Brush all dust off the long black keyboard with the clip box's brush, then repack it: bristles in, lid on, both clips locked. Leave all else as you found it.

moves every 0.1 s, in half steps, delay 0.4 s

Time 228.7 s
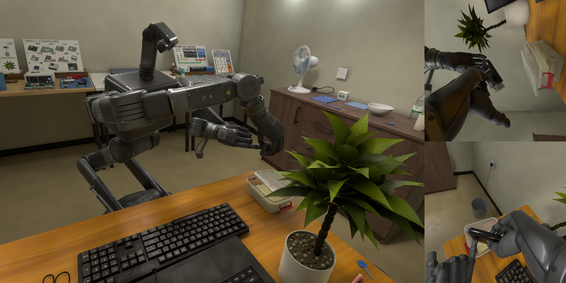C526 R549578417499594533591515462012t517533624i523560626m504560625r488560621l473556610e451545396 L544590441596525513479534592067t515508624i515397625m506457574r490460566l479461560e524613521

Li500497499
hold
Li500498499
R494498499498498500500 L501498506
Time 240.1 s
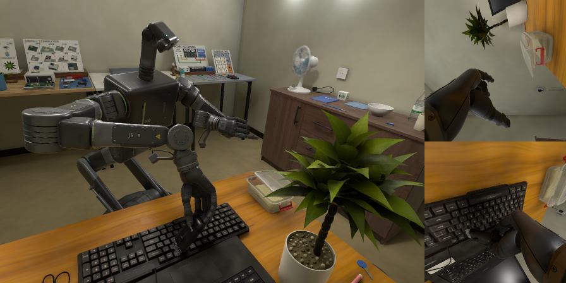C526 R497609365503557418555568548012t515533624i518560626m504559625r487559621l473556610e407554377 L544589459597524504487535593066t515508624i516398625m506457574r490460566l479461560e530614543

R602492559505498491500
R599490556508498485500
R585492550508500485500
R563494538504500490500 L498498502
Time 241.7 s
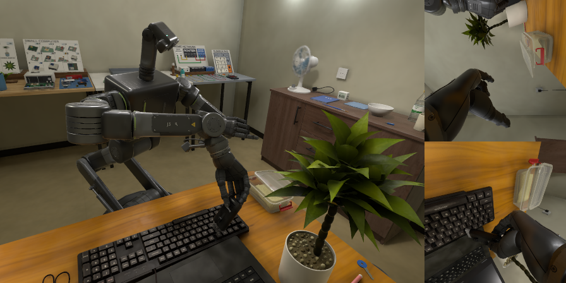C526 R516604376508560420560561551012t514532624i518559625m504559625r487559621l473556610e429550383 L544589459597524504488535593066t515508624i516398625m506457574r490460566l479461560e530614542

R394498443497500504500
R396498443499500504500
R393500445499500504500
R394498443497502504500
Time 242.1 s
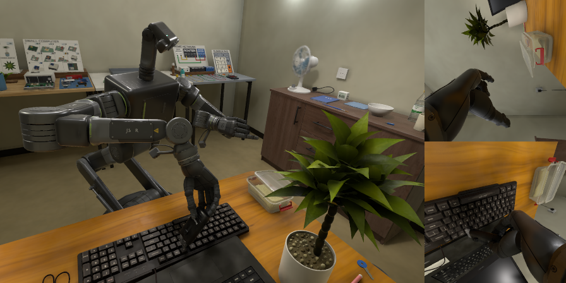C526 R494604364506559419559563551012t514532624i518559625m504559625r487559621l473556610e406553377 L544589459597524504488535593066t515508624i516398625m506457574r490460566l479461560e530614542

R395500445497502504500t502527489i502481492m501494497r500496498
R395500445497500504500
R394498443499500504500
R392498443497500504500
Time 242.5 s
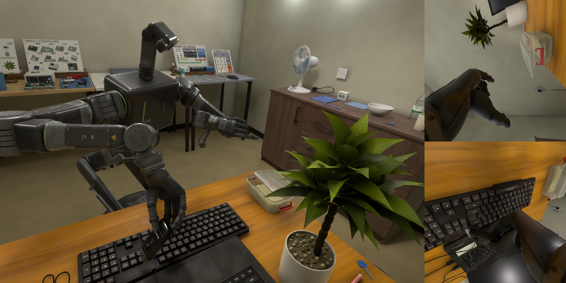C526 R473604352506558419557565550012t514532624i518559625m504559625r487559621l473556610e385557378 L544589459597524504488535593066t515508624i516398625m506457574r490460566l479461560e530614543

R416506456i500482493r501498499
R457522479
R513524508500502502500
R561514534
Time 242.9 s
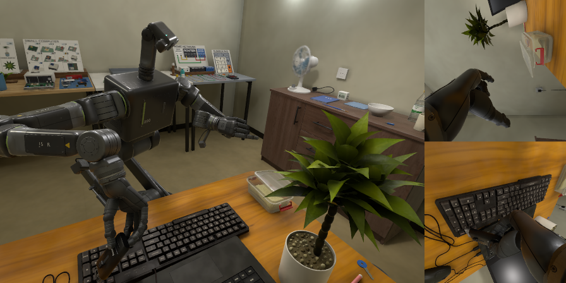C526 R452605340504558418556566550012t515532624i520559626m504559625r487558621l473556610e367563383 L544589459597524504488535593066t515508624i516398625m506457574r490460566l479461560e530614543

R595500553
R604496561e583466462
R604498563t502527489i499483493e592462468
R600496560
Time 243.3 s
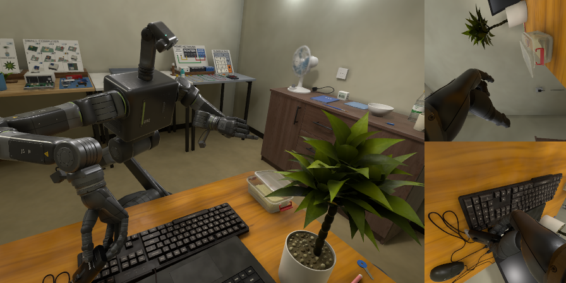C526 R446609337503557418556567549012t515532624i521559626m504560625r488559621l473556610e360566387 L544589459597524504488535593066t515508624i516398625m506457574r490460566l479461560e530614543

R602498560
R600496558
R602496559
R604496559e611478499
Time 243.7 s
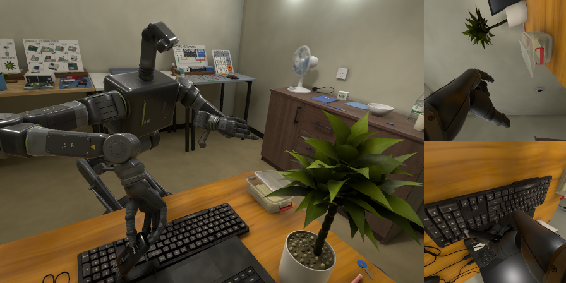C526 R466609348503557418555568549012t515532624i522559626m504560625r488560621l473556610e375560380 L544589459597524504487535593066t515508624i516398625m506457574r490460566l479461560e530614543

R602498560e610476507
R600496560
R600498560
R602496559
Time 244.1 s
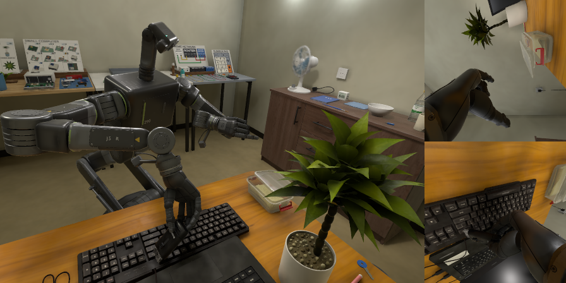C526 R487609359503557418556568548012t516532624i523559626m505560625r488560621l473556610e396555377 L544589459597524504487535593066t515508624i516398625m506457574r490460566l479461560e530614542

R602498559500498498500
R600494558503498494500
R600494560505500491500e591502543
R600490558508500485500t503527489i497484494r500495498e580502543
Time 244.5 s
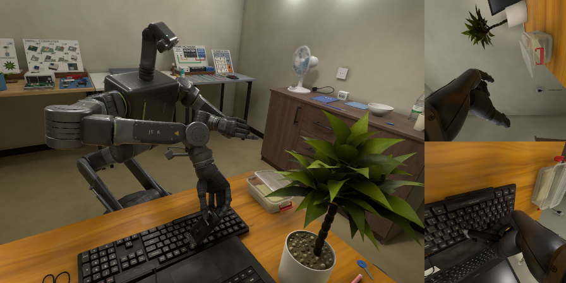C526 R507609371502557418556568548012t516532624i523559626m505560625r488560621l473556610e418552379 L544589459597524504487535593066t515508624i516398625m506457574r490460566l479461560e530614542

R587492550506500485500
R563494536504498490500
R535486522i499482493
R513470508
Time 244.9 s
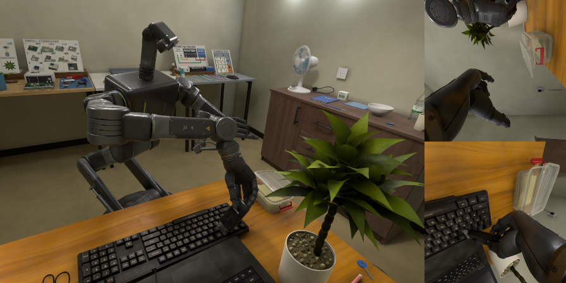C526 R528608382505559419558564550012t516532624i523559626m505560625r488560621l473556610e438552387 L544589459597524504487535593066t515508624i516398625m506457574r490460566l479461560e530614542

R475468490
R432478471498500500500
R398492456498500502500e409492447
R384498450499500504500e399490450
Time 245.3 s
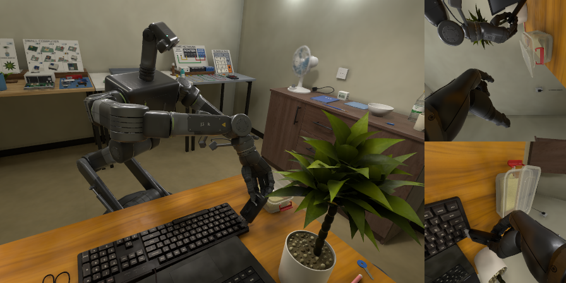C526 R540607389508561421561560552012t516532624i520560626m504560625r487559620l473556610e449553393 L545589459597524504487535593066t515508624i516398625m506457574r490460566l479461560e530614542

R386500450499500504500
R386502452
R388500452497502504500
R388500452497502504500
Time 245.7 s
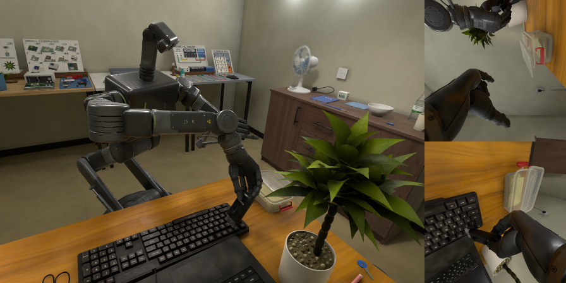C526 R526603383508560420561560552012t517532624i520560626m504559625r487558620l473556610e439551387 L544589459597524504488535593066t515508624i516398625m506457574r490460566l479461560e530614542

R386500452
R386498452499500504500e386514492
R388498452499500506500t500527489i500481492r500498499e391514501
R388498452
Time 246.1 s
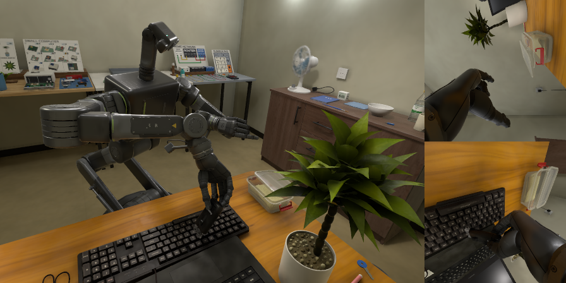C526 R504604373507559420560562551012t517532624i520560626m504559625r487558620l473556610e417551379 L544589459597524504488535593066t515508624i516398625m506457574r490460566l479461560e530614543

R411500464497502504500
R452500482
Ri498483493r501497499
hold
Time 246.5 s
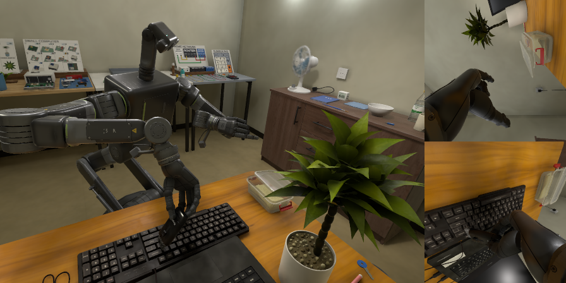C526 R481604363506559419558564551012t517532624i521560626m504559625r487558620l473556610e394554377 L544589459597524504488535593066t515508624i516398625m506457574r490460566l479461560e530614542

R502496502
R492496499
R454496483500500502500i500481492
R416498467
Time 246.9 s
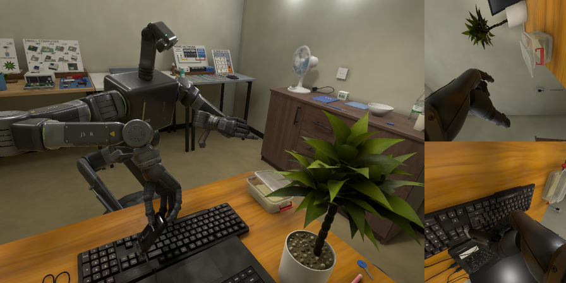C526 R472604359505558419558565550012t516532624i522559626m504559625r487559620l473556610e382558379 L544589459597524504487535593066t515508624i516398625m506457574r490460566l479461560e530614543

R392498455498500502500
R386498452498500502500i498483493m500495498
R390498452497500504500
R396500455
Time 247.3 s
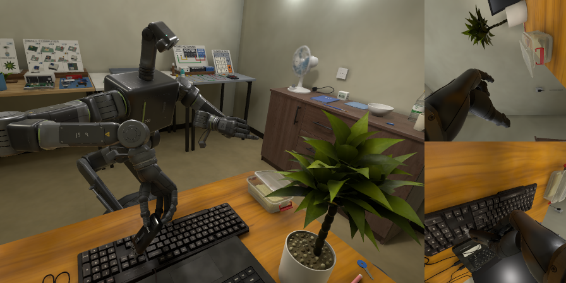C526 R467604357504558419557565550012t516532624i521559626m504559625r488559620l473556610e379558379 L545589459597524504487535593066t515508624i516398625m506457574r490460566l479461560e530614543

R433498473
R471498491500500502500
hold
hold
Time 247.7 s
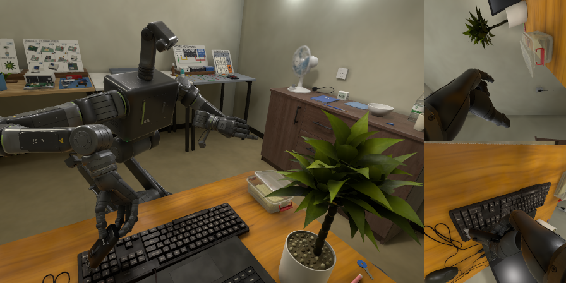C526 R447605348504557418556566549012t516532624i521560626m504560625r488559621l473556610e359566387 L544589459597524504488535593066t515508624i516398625m506457574r490460566l479461560e530614543

hold
R504510503499512492500
R515522506499522484500
R547520524500520486500
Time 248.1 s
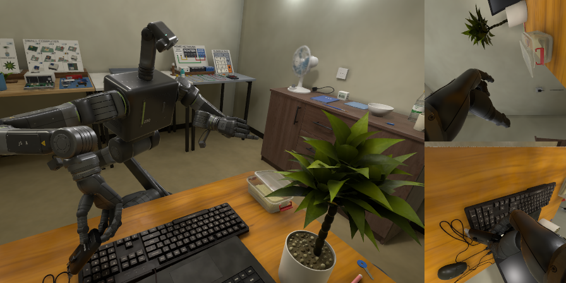C526 R439605344504557418555567549012t516532624i521560626m504560625r488559620l473556610e353569391 L545589459597524504487535593066t515508624i516398625m506457574r490460566l479461560e530614543

R580506545
R600498558
R604498561e595466452
R600498558e599462461
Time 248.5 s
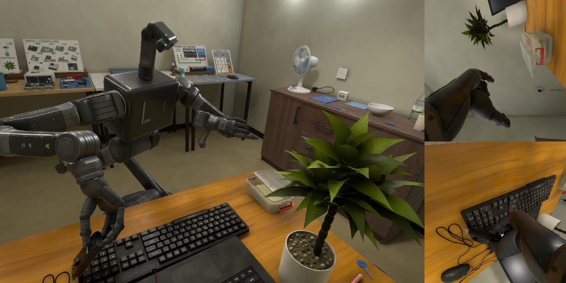C526 R440608345499557418564563543012t516532624i521560626m504560625r488559620l473556610e353569391 L544589459597524504487535593066t515508624i516398625m506457574r490460566l479461560e530614543

R600496558e604458468
R598496558
R602498560
R602498559
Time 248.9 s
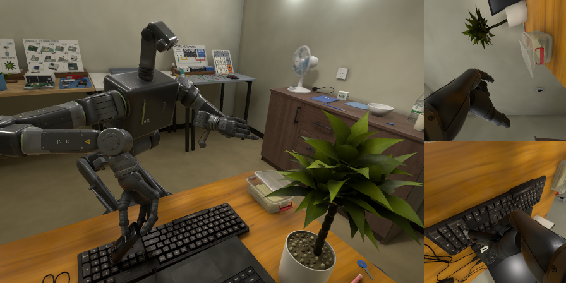C526 R460609355498557418565563542012t515533624i521560626m504560625r488560621l473556610e368563383 L545589459597524504487535593066t515508624i516398625m506457574r490460566l479461560e530614543

R602498559e620478498
R602496559e622474509
R602496560
R600496558
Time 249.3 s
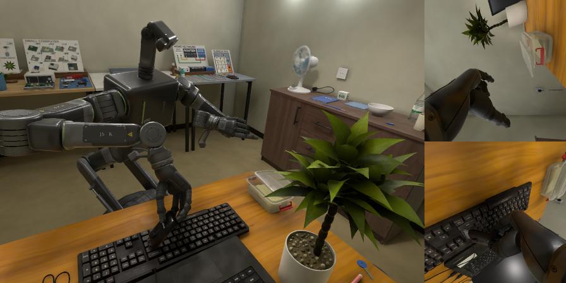C526 R480609366498557418565563542012t515533624i521559626m504560625r488560621l473556610e390556377 L544589459597524504487535593066t515508624i516398625m506457574r490460566l479461560e530613543

R600498558
R600496558501498496500
R598494558504498490500t503526490i499482493m500494497r500495498e593496539
R598490558509500483500e577502536
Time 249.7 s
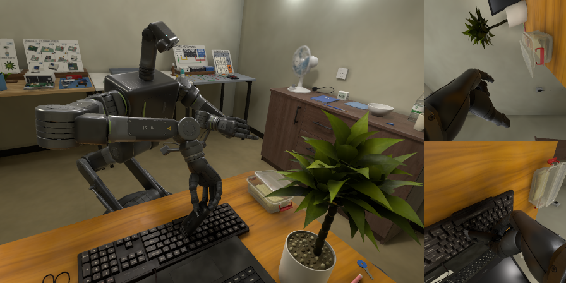C526 R501608378498557418565563542012t515533624i521560626m504560625r488560621l473556610e414552378 L545589459597524504487535593066t515508624i516398625m506457574r490460566l479461560e530614542

R595486555512500478500e564508532
R574490544
R550492528503498492500
R522480514
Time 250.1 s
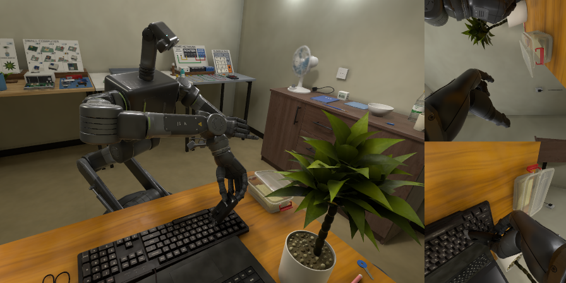C526 R521608389500558419567560543012t515532624i521559626m504560625r487560621l473556610e435551385 L545589459597524504487535593066t515508624i516398625m506457574r490460566l479461560e530614542

R496466499
R455468477
R418484455498500502500
R396498441497500504500e406494453
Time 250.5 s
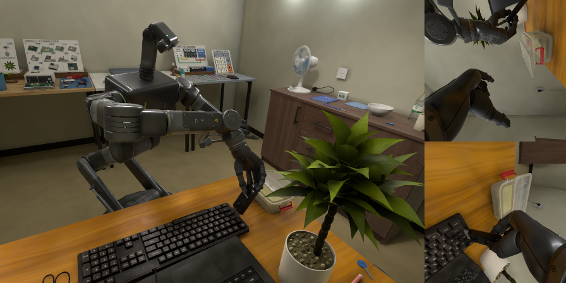C526 R535607397505562422572552546012t516532624i520560626m504560625r487559620l473556610e446552391 L545589459597524504487535593066t515508624i516398625m506457574r490460566l479461560e530614542

R392500441497500504500
R392500443499500504500
R391500445499502506500
R394500443497502506500
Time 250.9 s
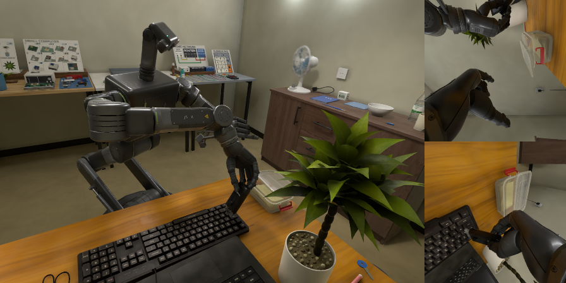C526 R525602391505561421572553546012t516532624i520560626m504560625r487559620l473556610e439550387 L545589459597524504488535593066t515508624i516398625m506457574r490460566l479461560e530614542

R396500443497500506500
R396500443e388516491
R394500443497500504500e387516498 Le500500500
R393500445497502506500t501527489m500495498e390524505
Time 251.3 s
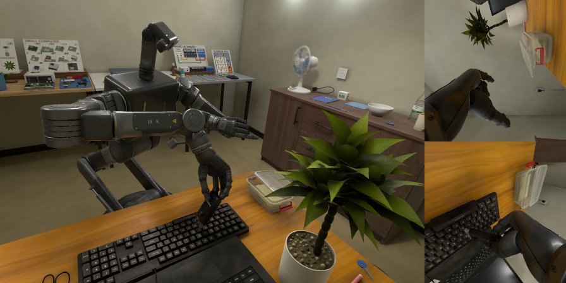C526 R503603379504561421570555545012t516532624i520560626m504560625r487559620l473556610e417551379 L544589459597524504488535593066t515508624i516398625m506457574r490460566l479461560e530614543

R393498445497502506500e393524514 Le497494504
R393504445
R396498443497500504500
R393502445497500506500
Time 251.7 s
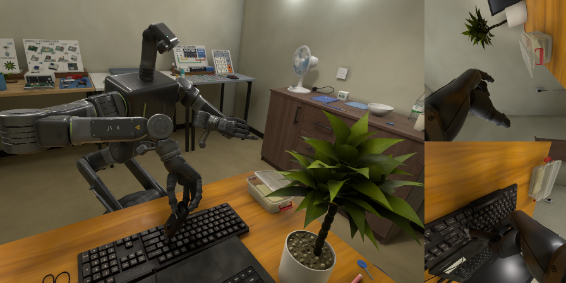C526 R483603368503559420569557545012t516532624i520560626m504560625r487559620l473556610e394555377 L544589459597524504488535593066t515508624i516398625m506457574r490460566l479461560e530614542

R394498443497500506500
R396498443497502506500
R401498448
R435498465
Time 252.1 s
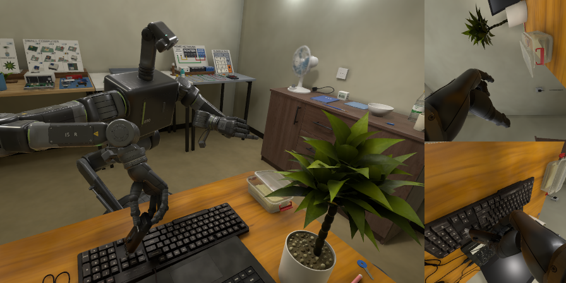C526 R461604356501558419567560544012t516532624i520560626m504560625r487559620l473556610e373561381 L544589459597524504487535593066t515508624i516398625m506457574r490460566l479461560e530614543

R474498488498500502500
hold
hold
hold
